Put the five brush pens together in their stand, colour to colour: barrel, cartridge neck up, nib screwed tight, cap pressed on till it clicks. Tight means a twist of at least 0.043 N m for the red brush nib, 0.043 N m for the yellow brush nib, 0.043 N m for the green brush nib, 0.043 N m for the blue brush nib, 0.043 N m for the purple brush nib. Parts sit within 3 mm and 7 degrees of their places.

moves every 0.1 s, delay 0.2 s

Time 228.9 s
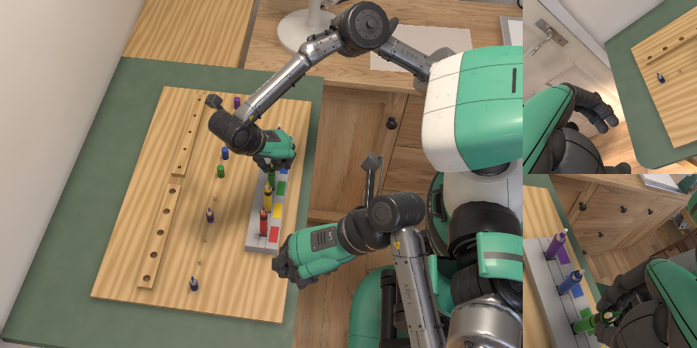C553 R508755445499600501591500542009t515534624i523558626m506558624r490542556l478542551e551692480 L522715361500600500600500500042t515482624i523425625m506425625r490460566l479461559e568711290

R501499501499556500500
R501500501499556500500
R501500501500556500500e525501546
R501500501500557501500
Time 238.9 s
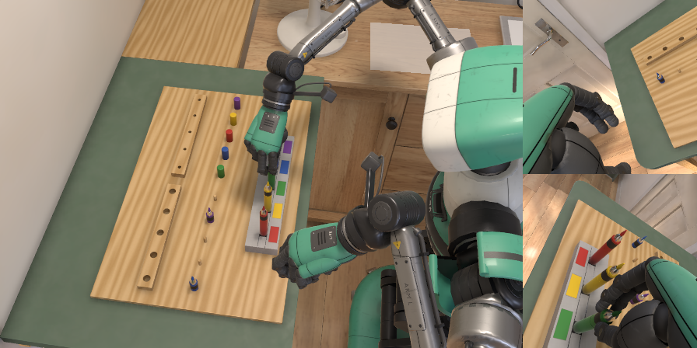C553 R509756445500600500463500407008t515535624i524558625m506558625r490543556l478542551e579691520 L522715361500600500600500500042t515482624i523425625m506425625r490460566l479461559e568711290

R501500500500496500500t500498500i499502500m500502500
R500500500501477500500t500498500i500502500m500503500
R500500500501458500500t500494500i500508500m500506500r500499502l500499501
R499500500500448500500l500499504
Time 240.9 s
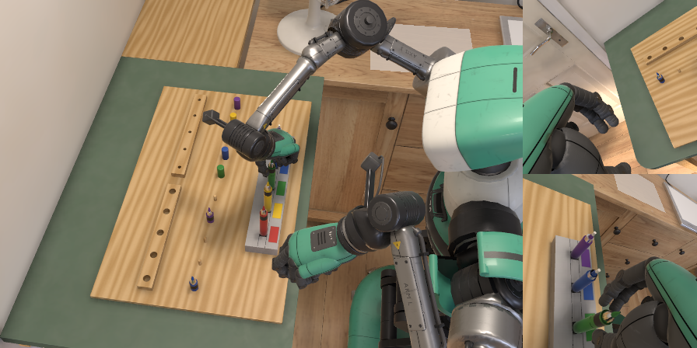C553 R508756445500600501555500583025t514526625i523567626m506566625r490540566l478539560e551693482 L522716361500600500600500500042t515482624i523425625m506425625r490460566l479461559e568711290

R501499500501447500500
R501500500501447499500
R501501500500451500500
R500500501500469500500
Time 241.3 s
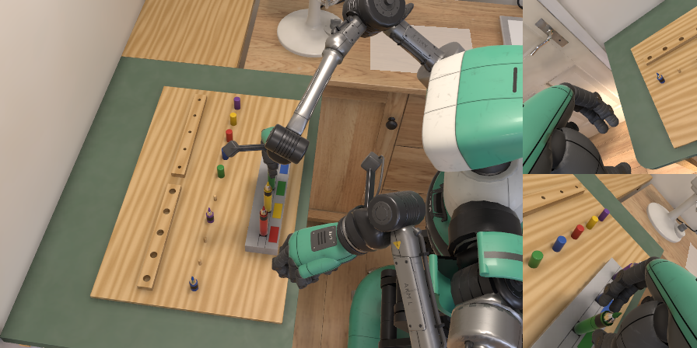C553 R508756445499600501482499598025t514526625i523567626m506566625r490540566l478539560e558683486 L522715361500600500600500500042t515482624i523425625m506425625r490460566l479461559e568711290

hold
hold
hold
R501500499500499500500t501505500i500496500m500497501
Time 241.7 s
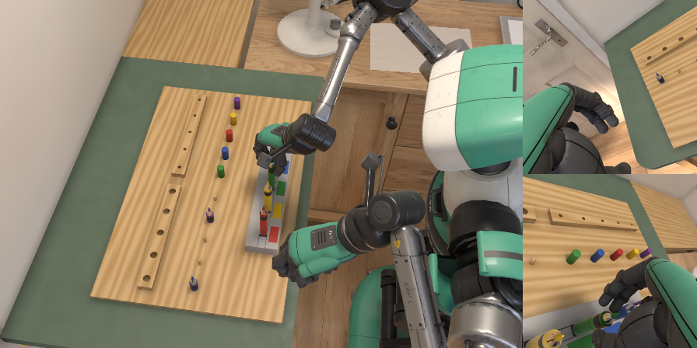C553 R508756445500600501440499580025t514526625i523567626m506566625r490540566l478539560e563683496 L522715362500600500600500500042t515482624i523425625m506425625r490460566l479461559e568711290

R501500500500497500500t501506500i500494500m500496501
R501500500500497500500t500506500m500495500
Rt500505500i500494500m500494500
Rt500505500i500494500m500494500
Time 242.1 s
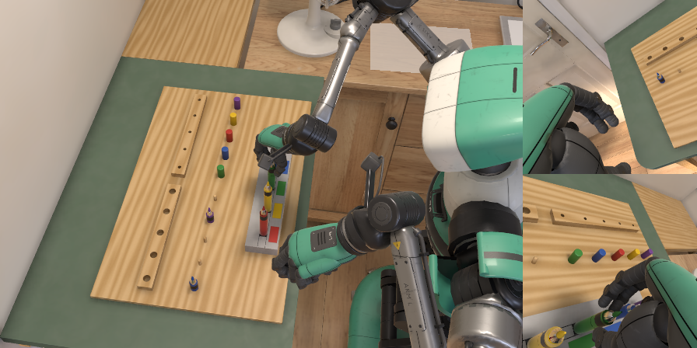C553 R509756445500600501438499579019t515530625i523564626m506564626r490540566l478539560e563683496 L522715361500600500600500500042t515482624i523425625m506425625r490460566l479461559e568711290

Rt500505500i500494500m500494500
Rt500503499i500498499m500498499
R500500500499503500500t501510496i499496498m499496497r500500499l501501499
R500500500499521500500t502518493i499493497m499493496r500500497l501500497
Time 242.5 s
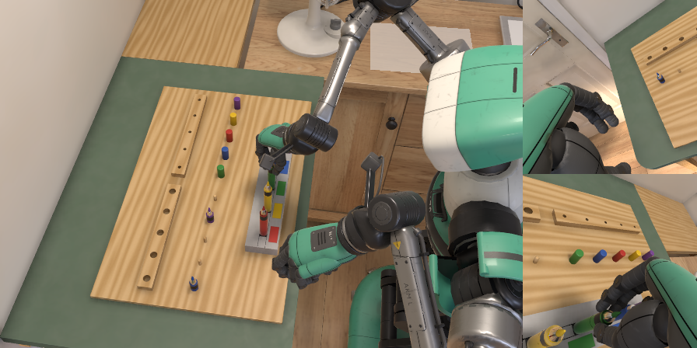C553 R509756445500600501438499578010t515533625i524558626m507559626r490540566l478539560e563683496 L522715361500600500600500500042t515482624i523425625m506425625r490460566l479461559e568711290

R500499500500540500500t502522491i498490496m499490495
R500499499500550500500t502520493r500500497l501500497
R500499499500552500500r500500497l501500497e483507470
R500499500500553500500
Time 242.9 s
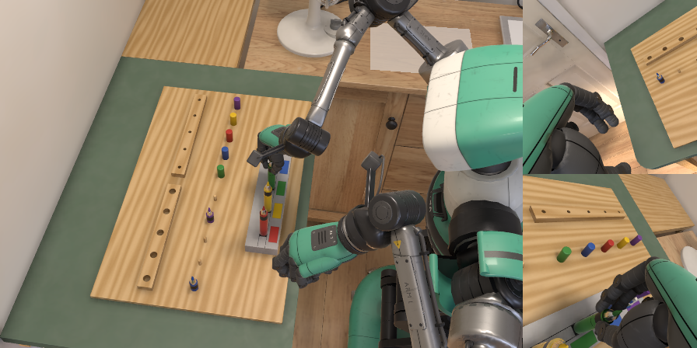C553 R509756445500600500461500592007t515536624i524558625m506558625r490540564l479539557e560683491 L522715361500600500600500500042t515482624i523425625m506425625r490460566l479461559e568711290

R500499500500553500500r500500497l500500498
R500500500500553500500r500501497l500500498
R500500500499552500500e491512493
R500500500499552500500r500501498l500501498
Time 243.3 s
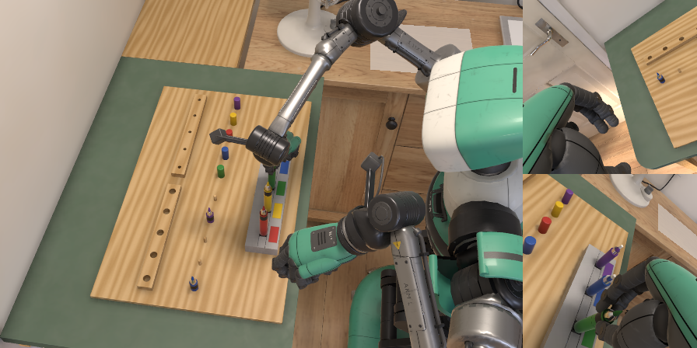C553 R508756445499600501534499594007t515536624i524557625m506558625r490540561l479539555e554687481 L522715361500600500600500500042t515482624i523425625m506425625r490460566l479461559e568711290

R500500501499553500500
R501500501500553500500e499507511
R501500501500549500500i498490496r500501499l500501499
R500499501500532500500
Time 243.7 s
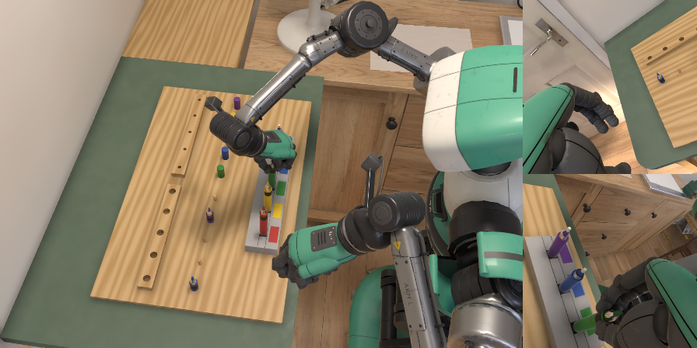C553 R508756445499600501589500546007t515536624i524557625m506558625r490541558l479540552e550692480 L522715361500600500600500500042t515482624i523425625m506425625r490460566l479461559e568711290

hold
Rr499501499l500501499
hold
R501500500499503500500
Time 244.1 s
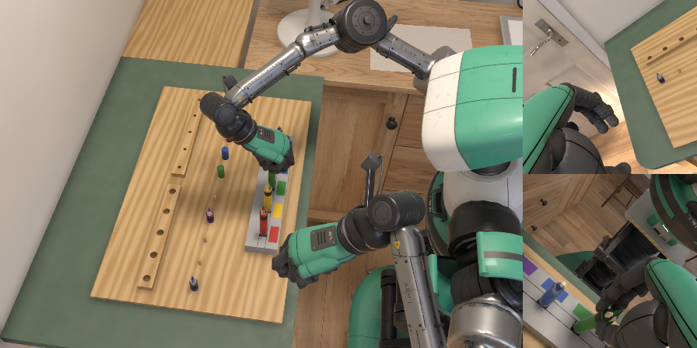C553 R508756445500600501600500500007t514536624i524557625m506558625r490541557l478541551e551693484 L522715361500600500600500500042t515482624i523425625m506425625r490460566l479461559e568711290

R501500500499522500500
R501500501500543500500
R501500502500555500500
R501500502500557500500e523499544
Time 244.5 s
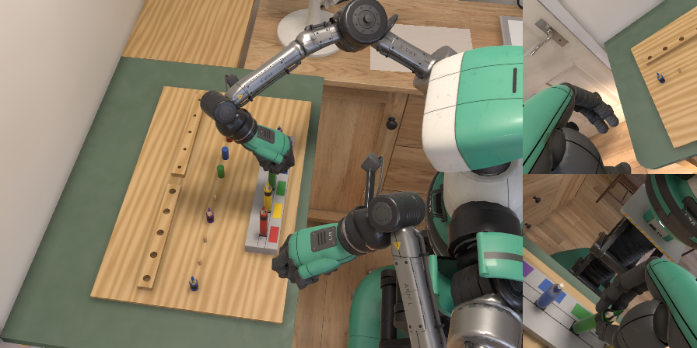C553 R509756445500600501599500489006t514536624i524557625m506558625r490542556l478542551e552693486 L522715361500600500600500500042t515482624i523425625m506425625r490460566l479461559e568711290

R501500501499557501500t506519493r500501499e528503549
R501500501499553501500
R501500500499535500500
R501500500499515500500t511518493m500487494
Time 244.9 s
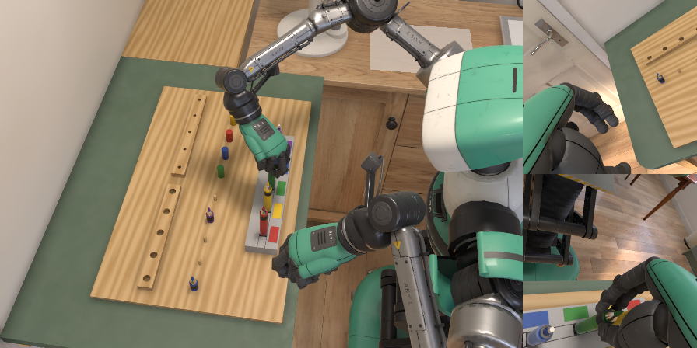C553 R509756446500600502563501423006t511536624i524555625m506559625r490542556l478542551e560693503 L522715361500600500600500500042t515482624i523425625m506425625r490460566l479461559e568711290

Rt513519493i498494498
hold
Rt510515496i498496499m499489496
R500500500500498500500t499505499i500499500m499496499
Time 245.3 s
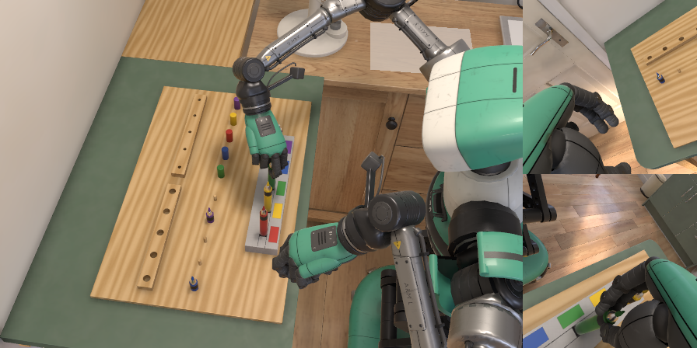C553 R509756446500600500536501407006t509536623i524554624m507561626r490543555l478542551e566692509 L522715361500600500600500500042t515482624i523425625m506425625r490460566l479461559e568711290

R500500500500497500500t494500500i501501500m499500500
R500500500500497500500t495499499i501502500m500501500
Rt497499499i500503500m500502500
Rt499498499i500504500m500502499
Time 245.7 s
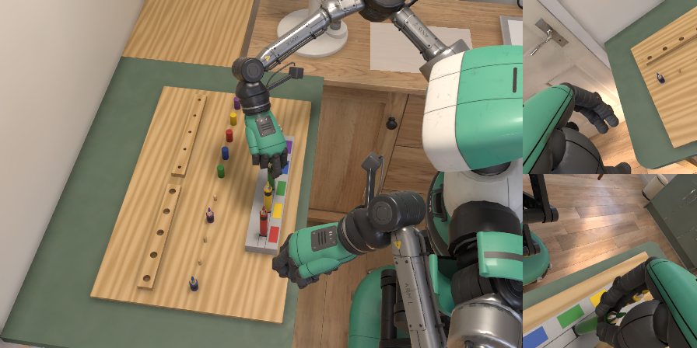C553 R509756446500600500539500408008t512535624i524553624m507562626r490543555l478542551e566692509 L522715361500600500600500500042t515482624i523425625m506425625r490460566l479461559e568711290

R500498500t500494500i500507500m500505499r500499501l500499501
R500493500t503489500i500513501m500510499r500499502
R500486500t504487501i500516501m500511500r500499505l500499504
R501473500t504490501m500507500r500499504l501497505
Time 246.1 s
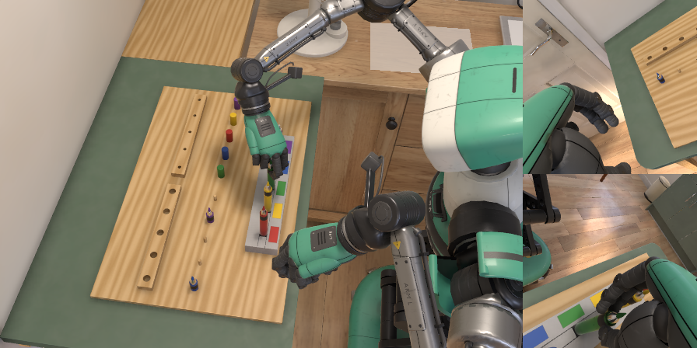C553 R509756446500600500540500408014t509532624i524558624m507565626r490543556l478542551e565692509 L522715361500600500600500500042t515482624i523425625m506425625r490460566l479461559e568711290

R502464499500496500500t503495500i500507500r500499507l501499506
R504465499501480500500t502498500
R507475498501462500500r500499505l500501503e482496474
R508487498501451500500r500500502e478501470
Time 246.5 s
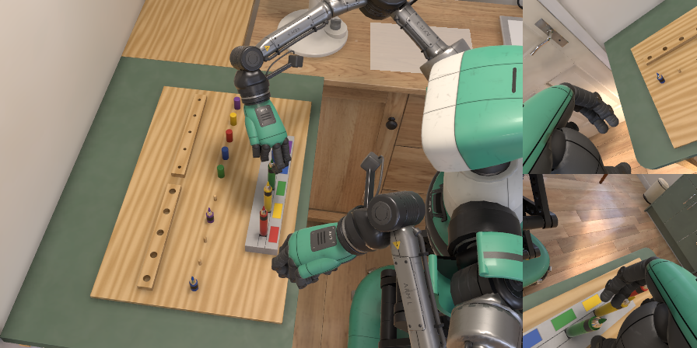C553 R509747446499600500541500409039t514520624i524573625m507575625r490541561l478539556e567690508 L522715361500600500600500500042t515482624i523425625m506425625r490460566l479461559e568711290

R509496498500447499500e477503468
R509503499501449499500
R508507499501455500500l501499501
R506511499501468500500r500500501
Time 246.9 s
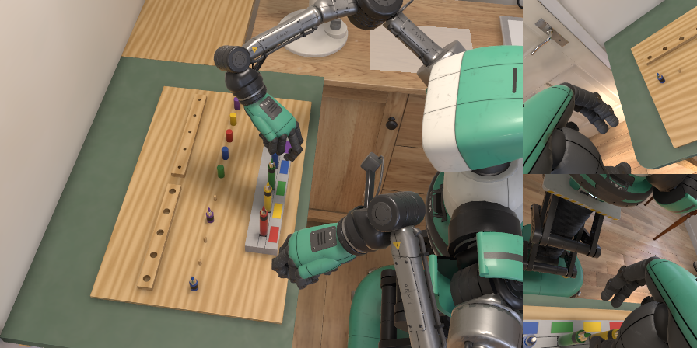C553 R512740445499600500586501449041t515519624i524574625m507575625r490540566l478540559e559689498 L522715361500600500600500500042t515482624i523425625m506425625r490460566l479461559e568711290

R504511500500478499500
R501507500500471499500e495501487
R501503500501458500500e499486475
R501501499501449501500e506474470
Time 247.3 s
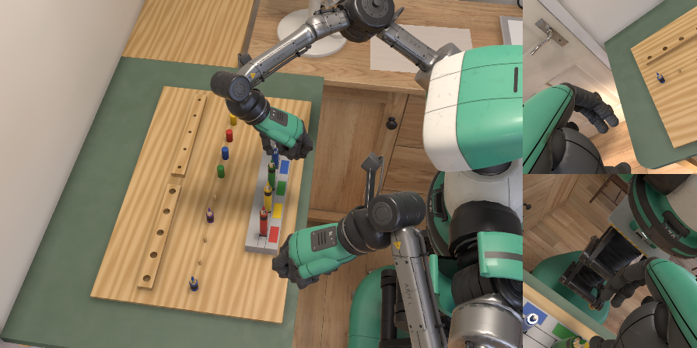C553 R515743445499600500600501496041t515519624i524574625m507575625r490540566l479539560e555691491 L522715361500600500600500500042t515482624i523425625m506425625r490460566l479461559e568711290

R501499499501447500500e509476478
R501500500501447500500
R500499500500450500500e507490499
R497495498500465500500
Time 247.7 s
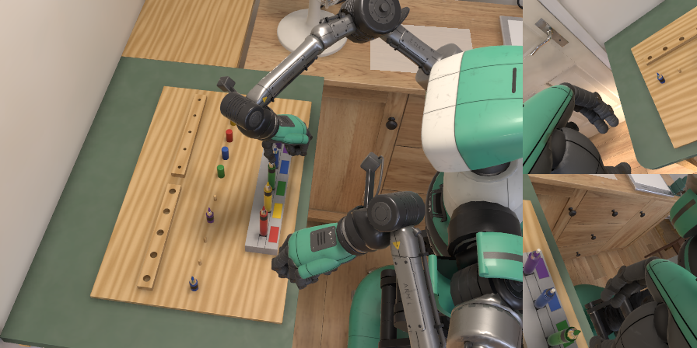C553 R515744445499600501582500558041t515519624i524574625m507575625r490540566l479539560e556684482 L522715361500600500600500500042t515482624i523425625m506425625r490460566l479461559e568711290

R494491492500479500500
R486491480500477501500
R477494469500467501500
R470499460501458502500e494501473
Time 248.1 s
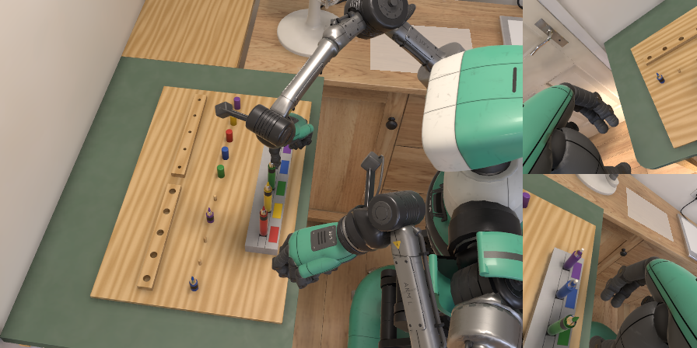C553 R514742444499600500542500591041t515519624i524574625m507575625r490540566l479539560e558681481 L522715361500600500600500500042t515482624i523425625m506425625r490460566l479461559e568711290

R466504455501452502500e495502474
R465508453501449503500e495504479
R464510454500449503500e494507485
R464512454500450503500
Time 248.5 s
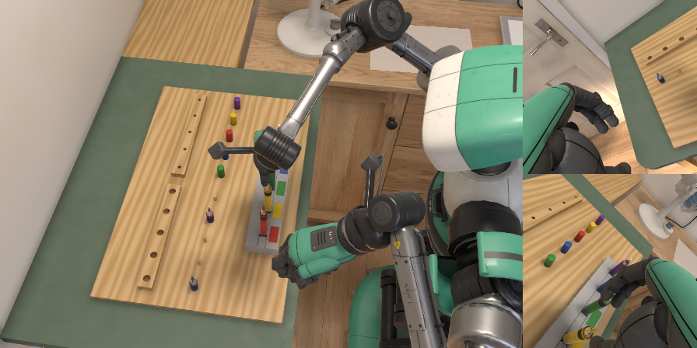C553 R502741429498600501488499599041t515519624i524574625m507575625r490540566l479539560e555682471 L522715361500600500600500500042t515482624i523425625m506425625r490460566l479461559e568711290

R465515455501451503500
R465518455501451503500e485524499
R466520456501451503500e481534504
R466524458501453503500e479543504
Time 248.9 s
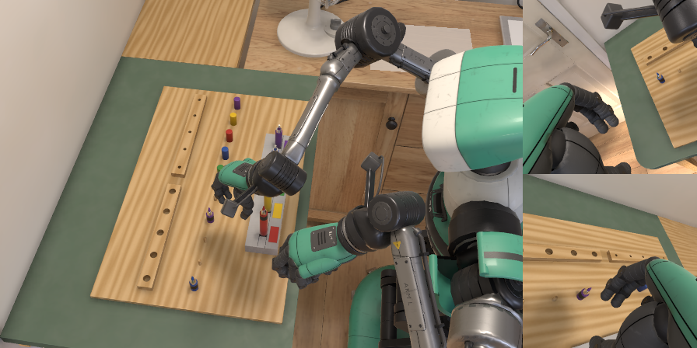C553 R488746410496600501426496568041t515519624i524574625m507575625r490540566l479539560e552686465 L522715361500600500600500500042t515482624i523425625m506425625r490460566l479461559e568711290

R468528460501456504500e480551503
R473532467501463503500e484552501
R479534476500472503500e488548499
R487527486499484502500e493537499
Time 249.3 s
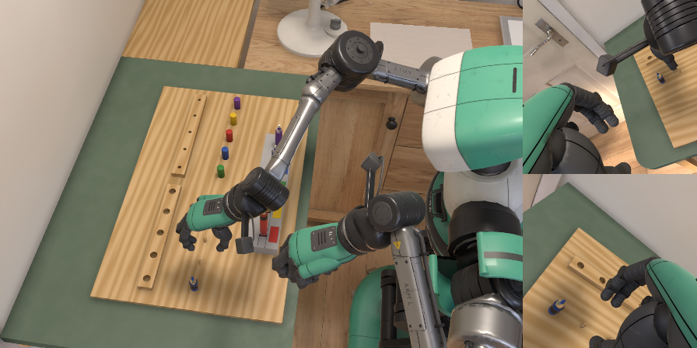C553 R474755393493600500401493508041t515519624i524574625m507575625r490540566l479539560e544702465 L522715361500600500600500500042t515482624i523425625m506425625r490460566l479461559e568711290

R496521494499493501500e496528501
R499511499e498516502
R500504500
hold
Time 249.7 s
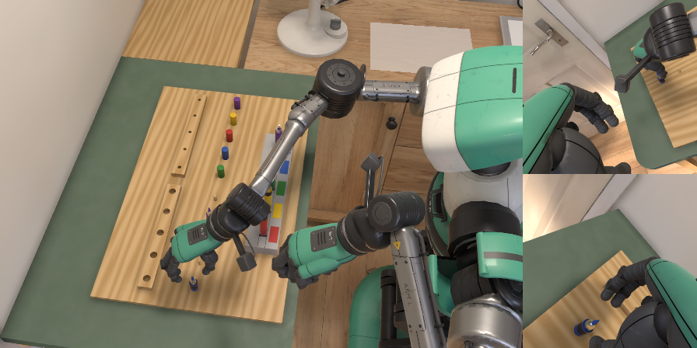C553 R468767386491600500402492480041t515519624i524574625m507575625r490540566l479539560e541718464 L522715361500600500600500500042t515482624i523425625m506425625r490460566l479461559e568711290

hold
R501506500500500500500t500503500i500498500m500497500
R501512500501499500500t500505500i500496500m500495500e499511500
R501516500t500505500m500495500e499517500
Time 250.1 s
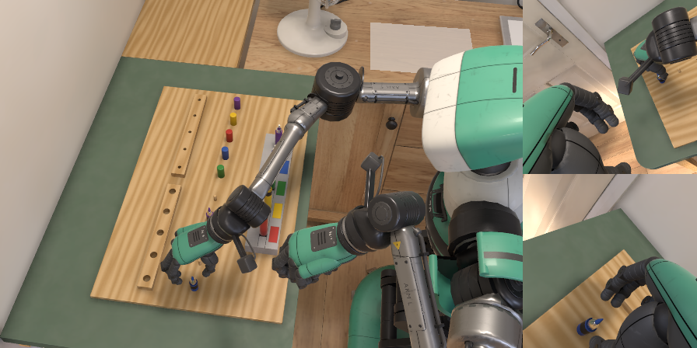C553 R468768386491600499402491480041t515519624i524574625m507575625r490540566l479539560e541720465 L522715361500600500600500500042t515482624i523425625m506425625r490460566l479461559e568711290

R500516500t500504500i500496500m500495500e500515500
R500513500t500504500i500496500m500495500e500509500
R500509500t500504500i500496500m500495500
R501505500t500504500i500496500m500494500
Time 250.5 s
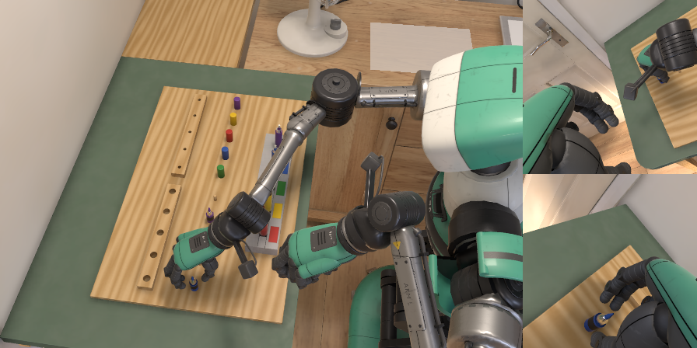C553 R468774386491600500403491479031t515524624i524570625m507569625r490540566l479539560e541725465 L522715361500600500600500500042t515482624i523425625m506425625r490460566l479461559e568711290

Rt500504500i500496500m500494500
Rt500504500i500496500m500494500
R500499500t500504500i500496500m500494500
Rt500504500i500496500m500494500
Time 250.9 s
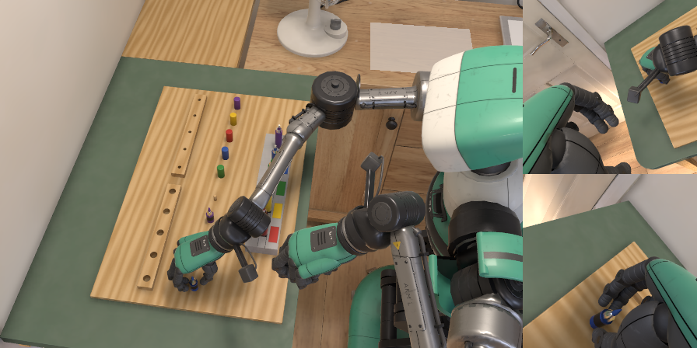C553 R468776386491600500403491479021t515528624i524565625m507562626r490540566l479539560e541726465 L522715361500600500600500500042t515482624i523425625m506425625r490460566l479461559e568711290

R500498500t500505500i500496500m500494500
R500494499t500505500i500496500m500499499
R501487500t500500499i500496500
R503474503t500500499i500495500
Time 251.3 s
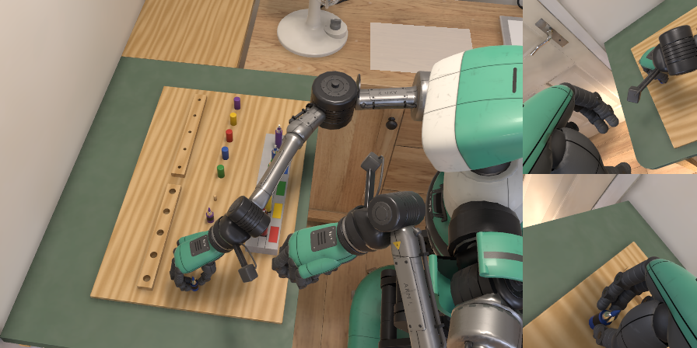C553 R468776386491600500403491479012t515532625i524560625m507557626r490540566l479539560e541726465 L522715361500600500600500500042t515482624i523425625m506425625r490460566l479461559e568711290

R505463508t500506498i499499499m499495498r500500499
R509457517t501512497i499499499m499493498r500500497l500500498
R515458527l501500497
R521463536i499497499r500500497
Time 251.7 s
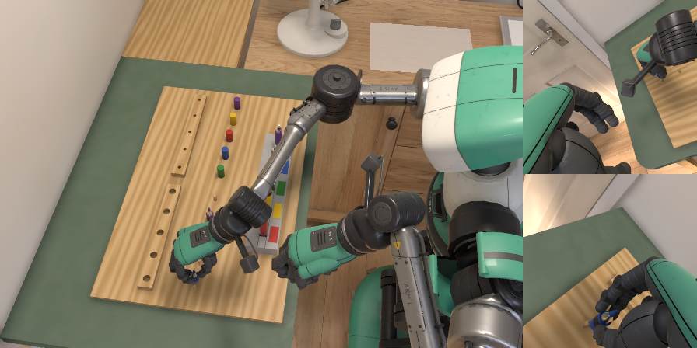C553 R469767387491600500403491479011t515531624i524557626m507557625r490540566l479539560e541721467 L522715361500600500600500500042t515482624i523425625m506425625r490460566l479461559e568711290

R524469542500500500500t500510497i499495498m500493497r500500497l501501497
R526476546t500511497i499494498r500500497
R526481548t500512497r500500497l500500498
R527485548r500500497l500500498
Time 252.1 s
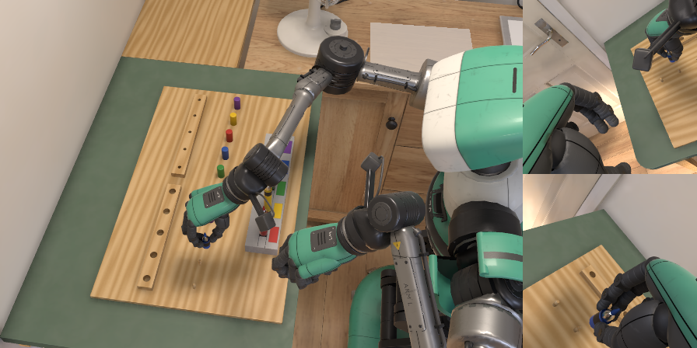C553 R477752400490600499403490480008t516534624i524559625m506556626r490540563l479539557e543714482 L522715361500600500600500500042t515482624i523425625m506425625r490460566l479461559e568711290

R528488549l500500498
R529491550m499493497r500501497l500501498
R528493550500501499500
R528496550
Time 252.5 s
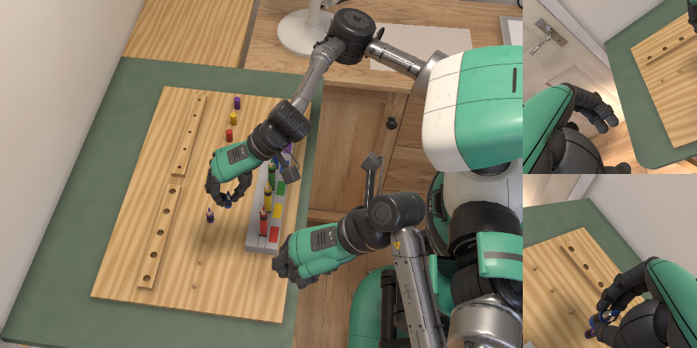C553 R488745419490600499403490480008t515534625i524558625m507556626r490540559l479540554e552712502 L522715361500600500600500500042t515482624i523425625m506425625r490460566l479461559e568711290

R528499550r500501498l500501499
R528503551
R528505550
R525509545r499501499l500501499
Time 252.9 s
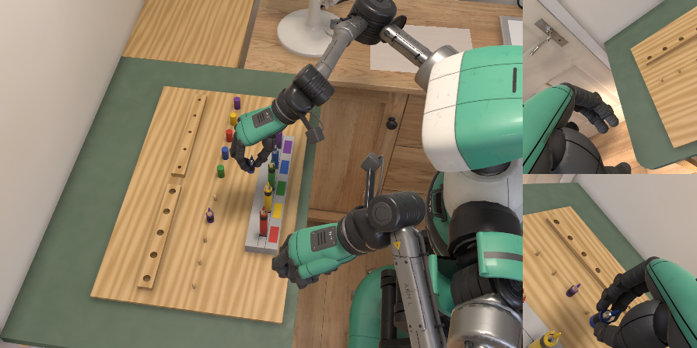C553 R499743439490600499402490481008t515534625i524558625m506555626r490541557l479541552e566714520 L522715361500600500600500500042t515482624i523425625m506425625r490460566l479461559e568711290

R521512537
R513514524t499510497i499496499
R506512511t499508497i499497499m500494497r500501500
R502508503
